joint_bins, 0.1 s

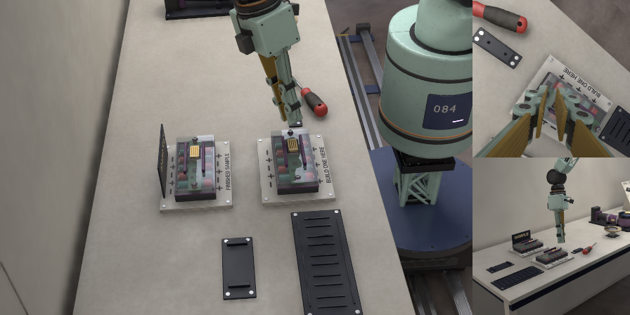R joints 60 24 121 21 44 -14, 384 -452 106, 15 23 -96, 86 45 24, 14. Torso joints 39. Camera 1418 -556 933, -74 -1 -68, 4 100 -6

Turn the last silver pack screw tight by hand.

120 125 132 109 117 126 20 128
